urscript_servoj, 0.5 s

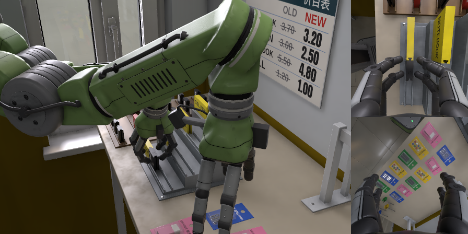R joints 49 -23 87 54 106 163 23, 337 -491 1052, 0 0 -100, 83 56 0, 126, tips 18 -74 147, 18 74 147, -18 74 147, -18 -74 147. L joints -48 16 26 57 114 137 -20, 428 -97 891, 7 28 -96, 98 -22 1, 28, tips 19 22 146, 18 -22 147, -18 -19 145, -18 19 146. Torso joints 803. Base. Camera 30 -833 1429, 48 75 -46, 84 -55 -2
servoj([0.8527, -0.4007, 1.5169, 0.9437, 1.8528, 2.8533, 0.4087]) # right
rq_move(0) # right
set_thumb([0.018, -0.074, 0.147]) # right
set_index([0.018, 0.074, 0.147]) # right
set_middle([-0.018, 0.074, 0.147]) # right
set_ring([-0.018, -0.074, 0.147]) # right
servoj([-0.8358, 0.2718, 0.4485, 0.9927, 1.9885, 2.3838, -0.3410]) # left
rq_move(198) # left
set_thumb([0.019, 0.022, 0.146]) # left
set_index([0.018, -0.022, 0.147]) # left
set_middle([-0.018, -0.019, 0.145]) # left
set_ring([-0.018, 0.019, 0.146]) # left
set_torso([0.803])
set_base([0.000, 0.000, 0.0000])

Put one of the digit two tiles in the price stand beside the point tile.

servoj([0.8519, -0.4032, 1.5192, 0.9445, 1.8519, 2.8540, 0.4087]) # right
servoj([-0.7903, 0.1007, 0.7726, 0.9886, 1.7453, 2.6679, -0.6505]) # left
set_middle([-0.018, -0.022, 0.146]) # left
set_ring([-0.018, 0.021, 0.146]) # left
set_base([0.000, 0.000, -0.0001])
